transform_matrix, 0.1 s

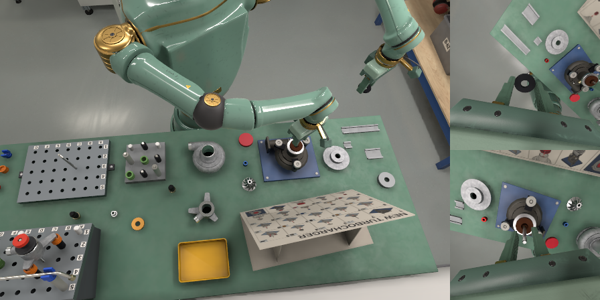R 482 112 169, 0 0 -100, -1 -100 0, 27. L 480 375 254, -1 0 -100, 1 -100 0, 40. Base. Camera 683 -345 1014, -33 25 -91, 58 81 1
right matrix: 1.000 -0.006 -0.003 0.482 -0.006 -1.000 -0.001 0.112 -0.003 0.001 -1.000 0.169; gripper: 0.027
left matrix: 1.000 0.012 -0.007 0.480 0.012 -1.000 -0.002 0.375 -0.007 0.002 -1.000 0.254; gripper: 0.040
base: 0.000 0.000 0.000

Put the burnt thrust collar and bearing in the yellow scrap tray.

right matrix: 1.000 -0.005 0.000 0.483 -0.005 -1.000 0.002 0.112 0.000 -0.002 -1.000 0.141
left matrix: 1.000 0.013 -0.005 0.480 0.013 -1.000 -0.002 0.375 -0.005 0.002 -1.000 0.254; gripper: 0.029
